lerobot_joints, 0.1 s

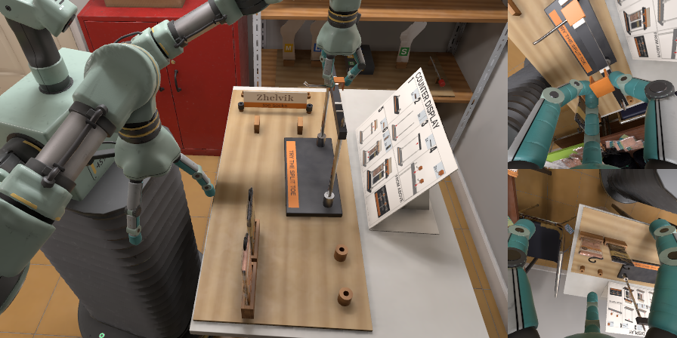R joints 124 40 -79 109 -108 142 114, 364 -182 1219, 0 0 -100, 0 100 0, 142, tips 0 -82 147, 71 41 147, -71 41 147. L joints 120 33 -99 64 -126 139 -5, 565 289 1186, 0 3 -100, 96 29 1, 15, tips 0 32 147, 5 -4 146, -6 -5 146. Torso joints 349. Base. Camera 656 -520 1730, -24 64 -73, 94 33 -2
{"right_j1.pos": 124.2, "right_j2.pos": 39.7, "right_j3.pos": -79.2, "right_j4.pos": 109.1, "right_j5.pos": -107.8, "right_j6.pos": 141.7, "right_j7.pos": 113.5, "right_grip.pos": 100, "right_thumb_x.pos": 0.0, "right_thumb_y.pos": -81.8, "right_thumb_z.pos": 146.7, "right_index_x.pos": 70.7, "right_index_y.pos": 40.8, "right_index_z.pos": 146.7, "right_middle_x.pos": -70.7, "right_middle_y.pos": 40.8, "right_middle_z.pos": 146.7, "left_j1.pos": 120.2, "left_j2.pos": 33.5, "left_j3.pos": -99.2, "left_j4.pos": 63.7, "left_j5.pos": -125.7, "left_j6.pos": 139.0, "left_j7.pos": -5.4, "left_grip.pos": 11, "left_thumb_x.pos": 0.0, "left_thumb_y.pos": 31.8, "left_thumb_z.pos": 146.7, "left_index_x.pos": 5.5, "left_index_y.pos": -4.3, "left_index_z.pos": 146.0, "left_middle_x.pos": -6.5, "left_middle_y.pos": -4.5, "left_middle_z.pos": 146.0, "t1.pos": 349.1, "forward.pos": 0.0, "left.pos": 0.0, "turn_left.pos": 0.0}

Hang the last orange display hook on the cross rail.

{"right_j1.pos": 124.2, "right_j2.pos": 39.7, "right_j3.pos": -79.1, "right_j4.pos": 109.2, "right_j5.pos": -107.7, "right_j6.pos": 141.7, "right_j7.pos": 113.6, "right_grip.pos": 100, "right_thumb_x.pos": 0.0, "right_thumb_y.pos": -81.8, "right_thumb_z.pos": 146.7, "right_index_x.pos": 70.7, "right_index_y.pos": 40.8, "right_index_z.pos": 146.8, "right_middle_x.pos": -70.7, "right_middle_y.pos": 40.8, "right_middle_z.pos": 146.8, "left_j1.pos": 115.6, "left_j2.pos": 32.0, "left_j3.pos": -96.0, "left_j4.pos": 64.8, "left_j5.pos": -125.9, "left_j6.pos": 135.3, "left_j7.pos": 0.2, "left_grip.pos": 0, "left_thumb_x.pos": 0.0, "left_thumb_y.pos": 22.7, "left_thumb_z.pos": 144.0, "left_index_x.pos": -4.4, "left_index_y.pos": 2.6, "left_index_z.pos": 140.0, "left_middle_x.pos": 2.9, "left_middle_y.pos": 1.4, "left_middle_z.pos": 140.0, "t1.pos": 349.1, "forward.pos": 0.0, "left.pos": 0.0, "turn_left.pos": 0.0}
